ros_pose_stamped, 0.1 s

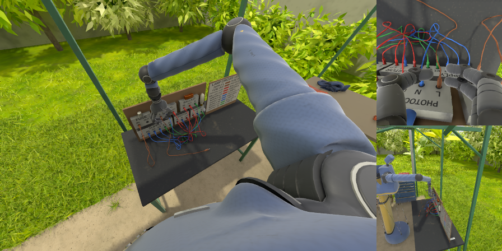R 788 -118 251, 5 -8 -100, -10 99 -8, 24, tips 0 -24 159, 15 23 160, -15 22 160. Base. Head -23 49. Camera 131 -35 919, 60 -26 -76, -40 -92 0
pose: {position: {x: 0.7882, y: -0.1182, z: 0.2514}, orientation: {x: -0.053, y: 0.998, z: -0.041, w: 0.021}}
gripper: {position: 0.0239}
thumb: {thumb_x: 0.0000, thumb_y: -0.0239, thumb_z: 0.1586}
index: {index_x: 0.0152, index_y: 0.0227, index_z: 0.1604}
middle: {middle_x: -0.0152, middle_y: 0.0224, middle_z: 0.1601}
base: {forward: 0.0000, left: 0.0000, turn_left: 0.000}
head: {pan: -0.407, tilt: 0.851}

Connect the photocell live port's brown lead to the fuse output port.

pose: {position: {x: 0.7458, y: -0.1415, z: 0.2615}, orientation: {x: 0.008, y: 0.999, z: -0.039, w: 0.013}}
gripper: {position: 0.0237}
thumb: {thumb_x: 0.0000, thumb_y: -0.0238, thumb_z: 0.1586}
index: {index_x: 0.0152, index_y: 0.0226, index_z: 0.1605}
middle: {middle_x: -0.0152, middle_y: 0.0222, middle_z: 0.1602}
base: {forward: 0.0000, left: 0.0000, turn_left: 0.001}
